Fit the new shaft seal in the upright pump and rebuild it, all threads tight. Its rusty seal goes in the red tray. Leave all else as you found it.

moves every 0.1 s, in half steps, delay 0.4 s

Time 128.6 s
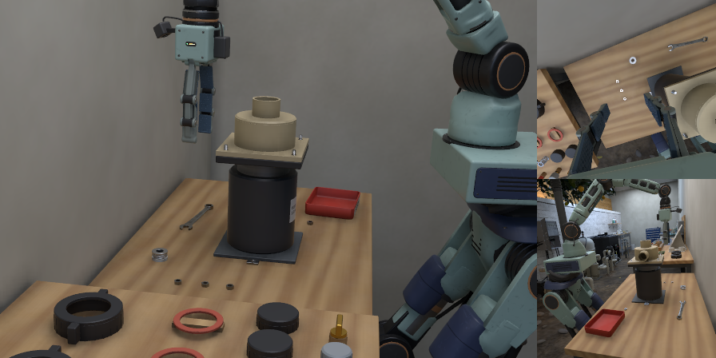C516 R475567565499600499523501597076e560471570

R559482583500496500500
R560488585500496500500
R558496582501496497500
R550506572501496497500
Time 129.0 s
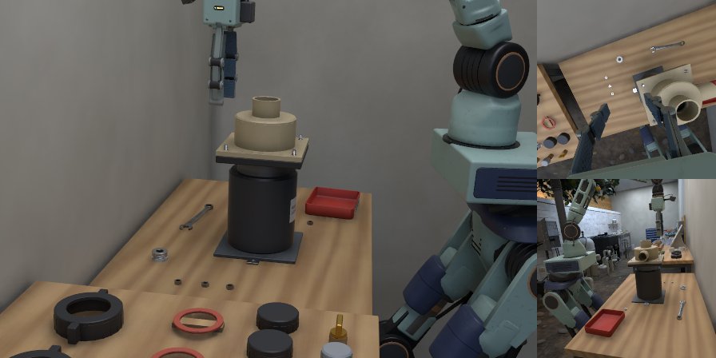C516 R486554580499600500519501598076e572462578

R535518551502496499500
R522524533502496499500
R508518514
R502506503
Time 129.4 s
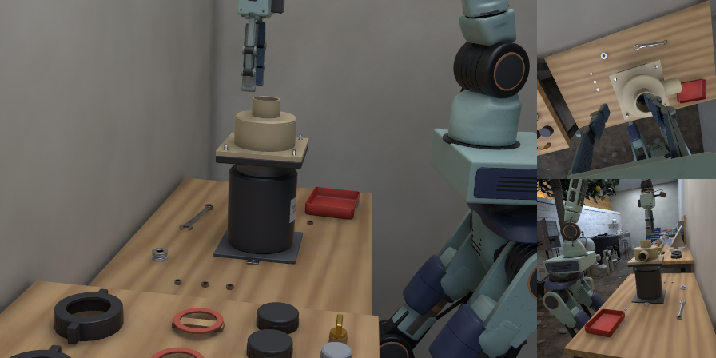C516 R499551598499600499516501599076e583456587

hold
hold
R499520498
R499538498
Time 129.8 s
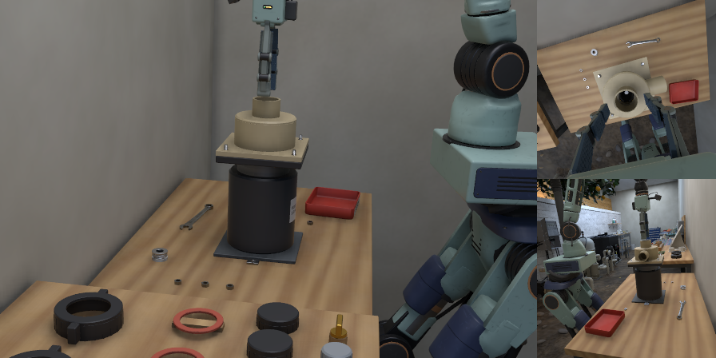C516 R504555606499600499514501599076e586455589

R499540498
R502530499
R503522501
R500518500
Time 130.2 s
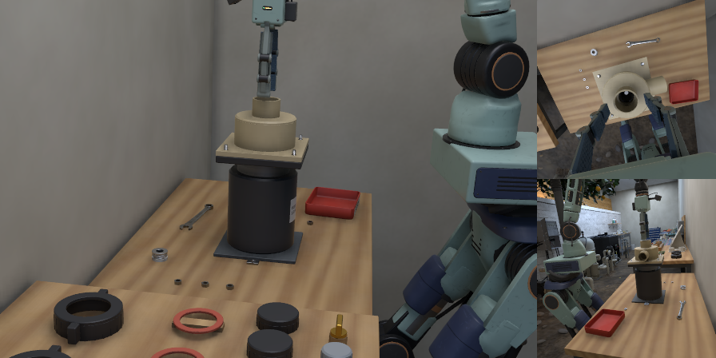C516 R504556606499600500514500599076e585455589

R500512500
hold
R500500500
R500500500500500500460
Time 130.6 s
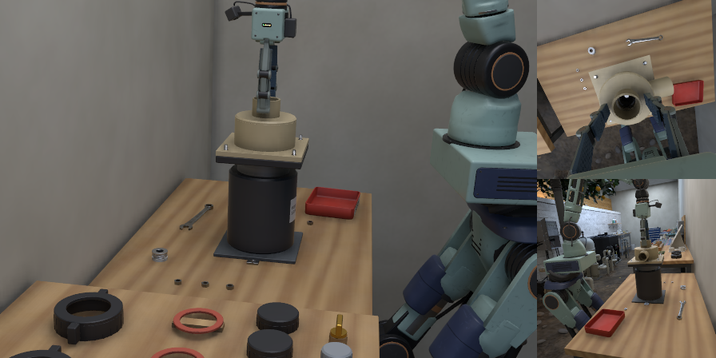C516 R505563606499600500514500599076e582456588

R500500500500500500460
R500500500500500500460
R500500500500500500460
R500500500500500500460
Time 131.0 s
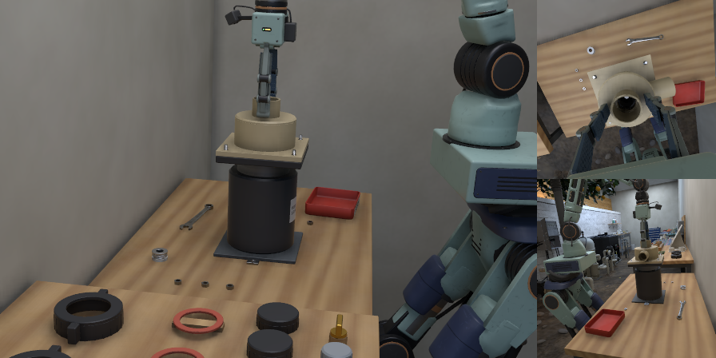C516 R505565606499600500514500599076e582456588

R500500500500500500490
R500500500500500500490
R500500500500500500490
hold
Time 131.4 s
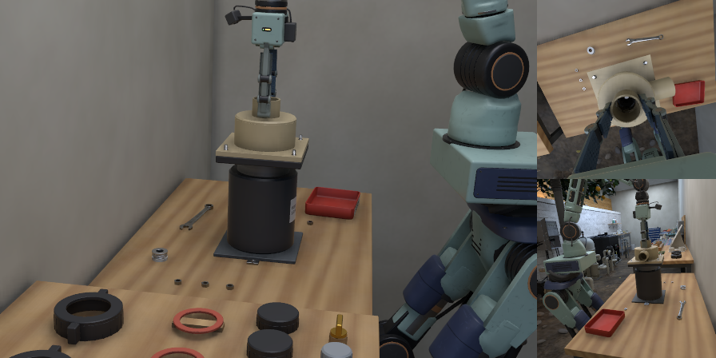C516 R505565606499600500514500599056e582456588

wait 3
R500490500
R500478500
R498468501
R500464500
R500448500
R500438500
R499444498
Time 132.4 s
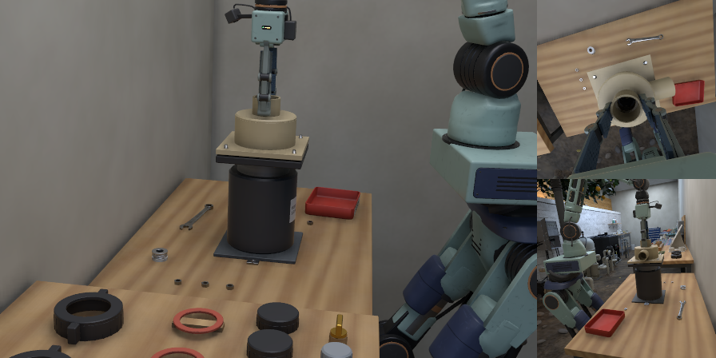C516 R505563606500600500514500599056e583456589

R497458495
R491470482
R484476465
R474480441
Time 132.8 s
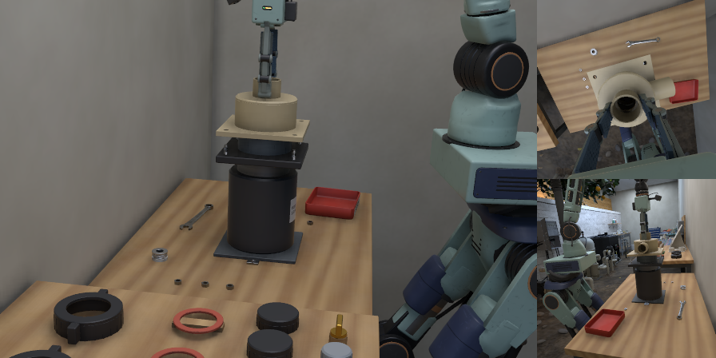C516 R505553606500600500514500599056e586454590

R465484423
R460486410e471514464
R462486406
R476486402
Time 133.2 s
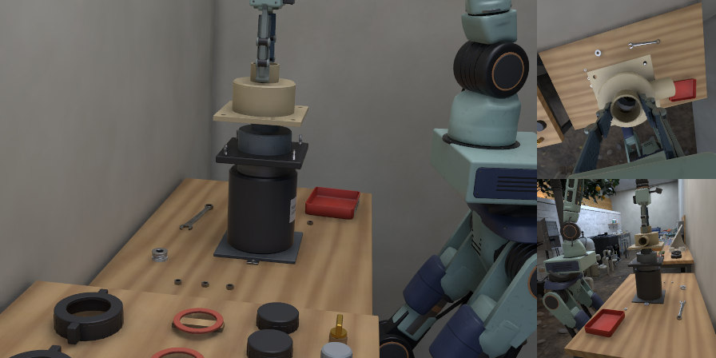C516 R503547602500600500514500599056e587454589

R495486403
R522484405
R546486417
R564488429
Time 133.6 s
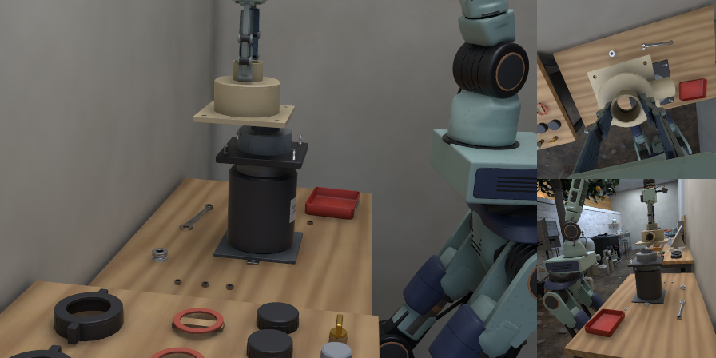C516 R494544583500600500514500599056e581457582

R571496443
R567514455
R555534467
R545560473
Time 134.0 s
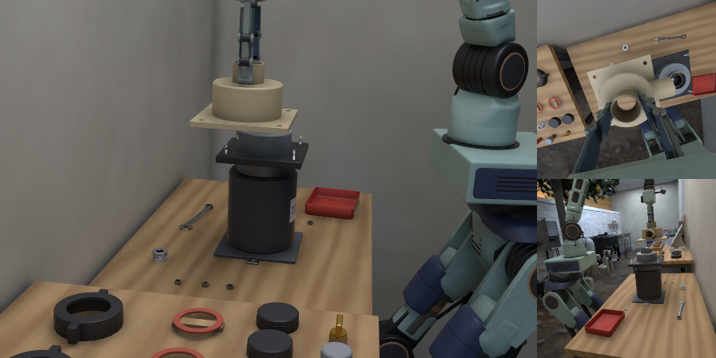C516 R498542563499600500514500599056e583457578

R538578477
R531592481
R526596485
R518596491
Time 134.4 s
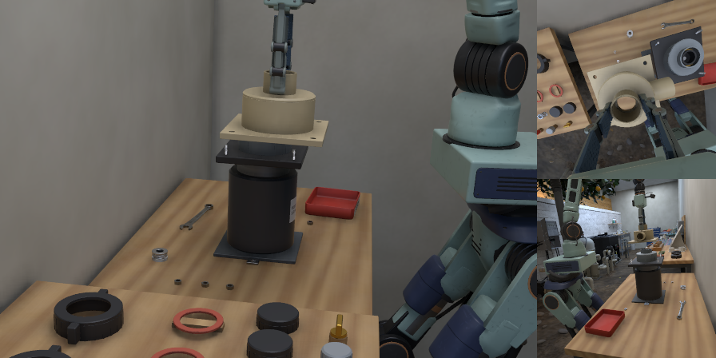C516 R511546552499600500514500599056e592454581

R515598493
R511600496
R509596495e459526455
R507598496
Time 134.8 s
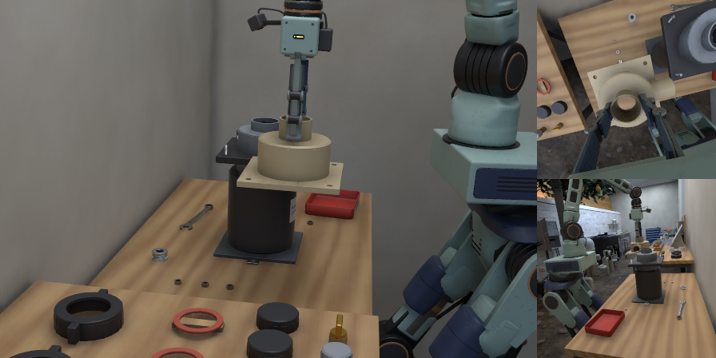C516 R518565548499600500514501599056e591455578

R505598497
R503596501
R503588501
R503570501
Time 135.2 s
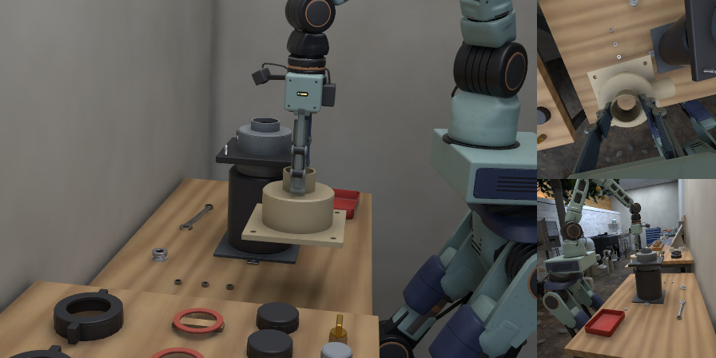C516 R520588546500600499514501599056e582459570

R503550501
R500530500
R500520500
R500508500
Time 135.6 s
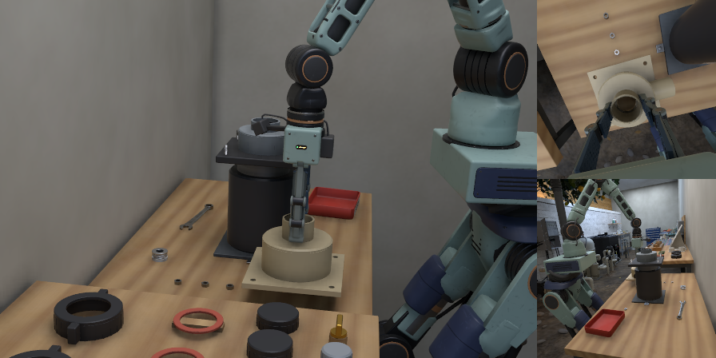C516 R521610546500600499514501599056e570468561

hold
hold
R501498502
R501500502500500500513
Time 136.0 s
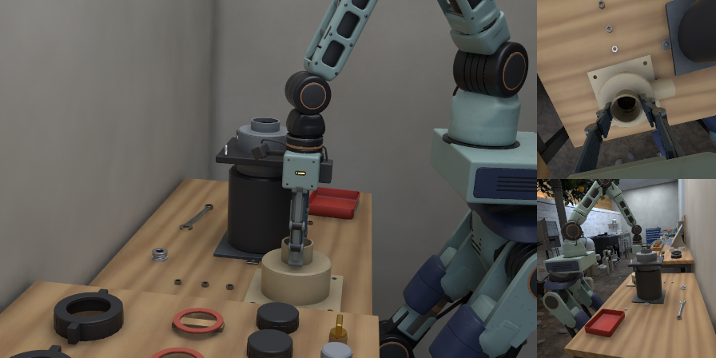C516 R521619546500600500514500599056e564473559

hold
R500500500
hold
R500498500
R500488500
R500474500
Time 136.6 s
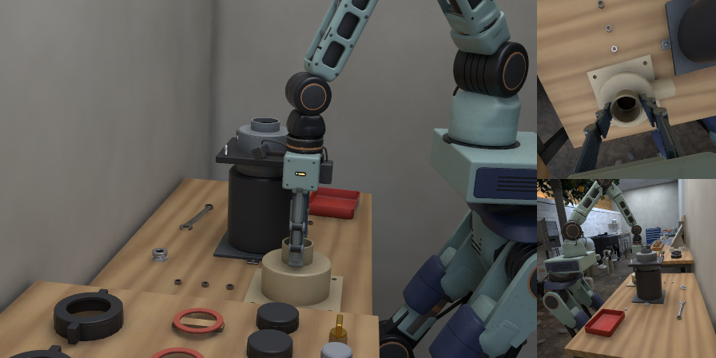C516 R521619546500600500514500599063e564473559

R500456500
R501440502500504500508
R500422507500512500500
R497410514500518500500
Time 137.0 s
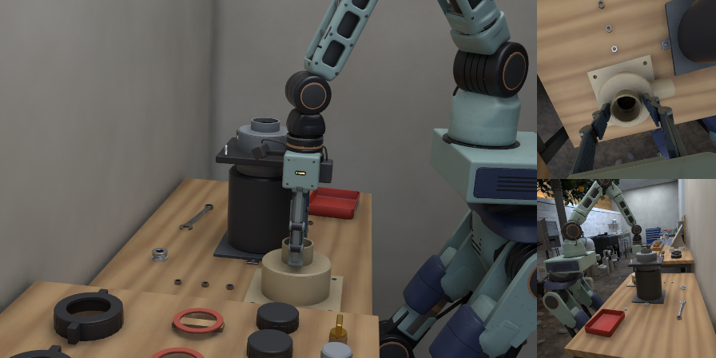C516 R521618546500600500514500599069e565473559

R492404526500520500500
R488410538502520499500
R483414550502522499500
R481422561501522497500
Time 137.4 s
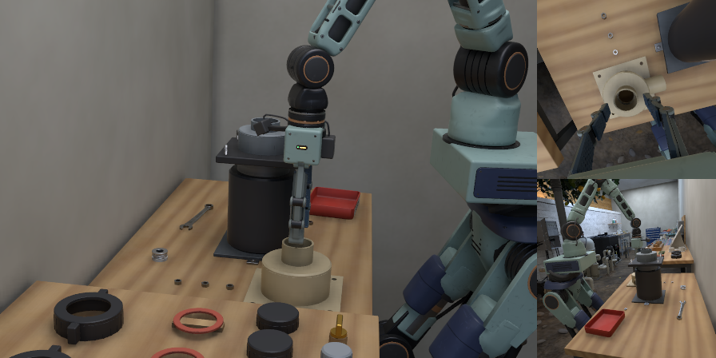C516 R521605547499600499518501598077e573466563

R478428572500522500500
R477438579500522500500
R475446583502522499500
R473454586502522499500
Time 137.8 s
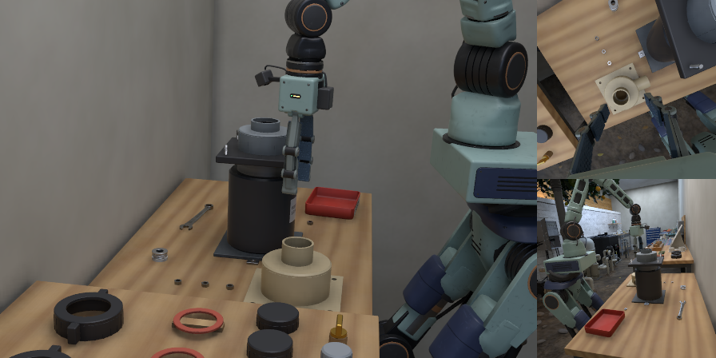C516 R519585554499600500533501595077e584458572

R474460588502522499500
R475462590500522500500
R471468592500522500500
R471476592502522499500
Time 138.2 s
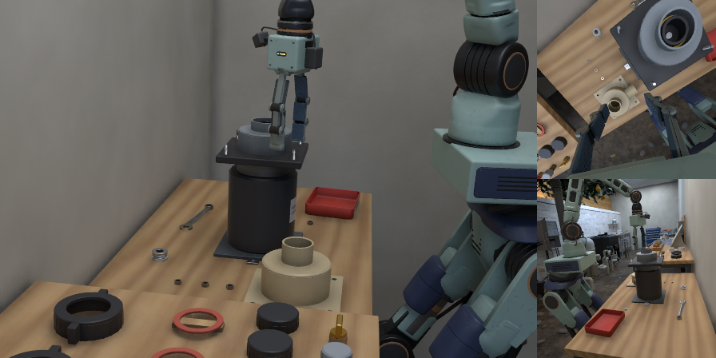C516 R514571571499600499548501588077e589455581

R476492580502520499500
R480508563501518502500
R488522538501518502500e476510491
R494526520502516499500
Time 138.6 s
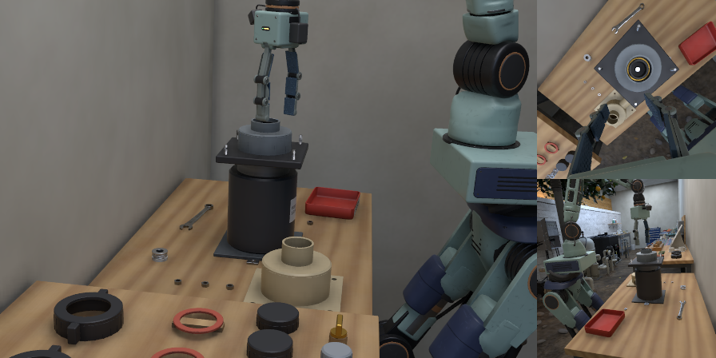C516 R509563591499600499562501578077e588454585

R499518505502508499500
hold
hold
hold
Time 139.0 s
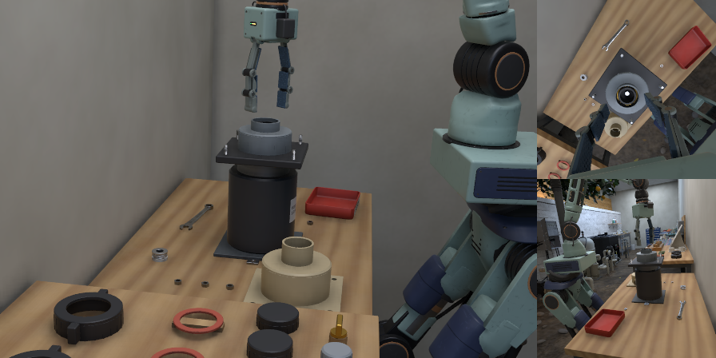C516 R505564605499600499573501568077e582456586

R499516498
R499530498
R499532498
R500522500
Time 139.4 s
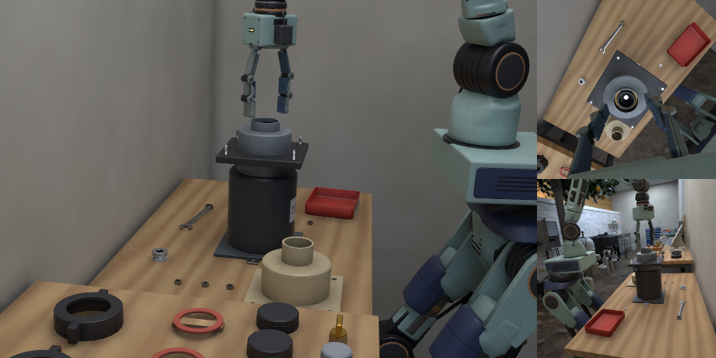C516 R505566606500600500575500566077e581457585

R501514502
hold
hold
R500498500501502502460
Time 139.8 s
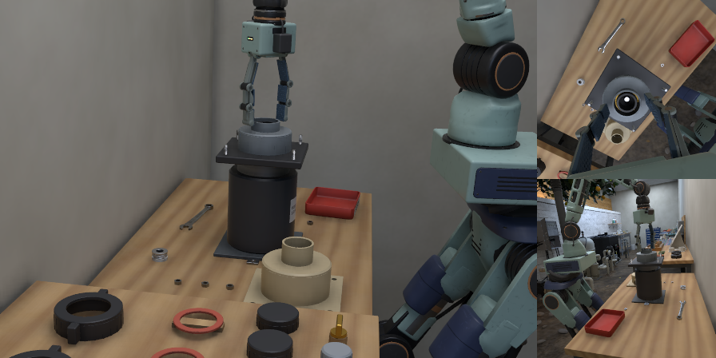C516 R504571605500600500575500566077e578458584

R500498500501502502460
R500500500500500500460
R500500500499500498460
R500500500500500500490
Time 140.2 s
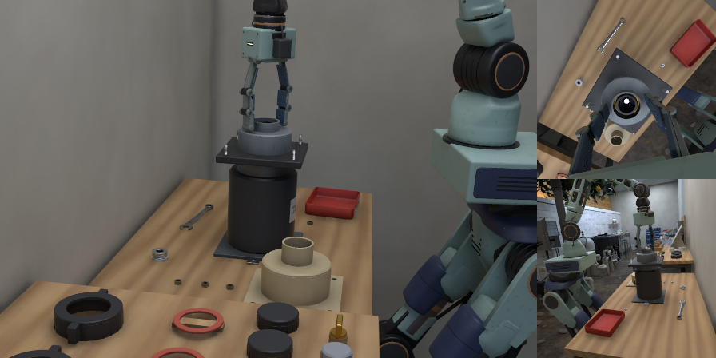C516 R504573606500600500575500566077e577458584

R500500500500500500490
R500500500500500500490
hold
hold
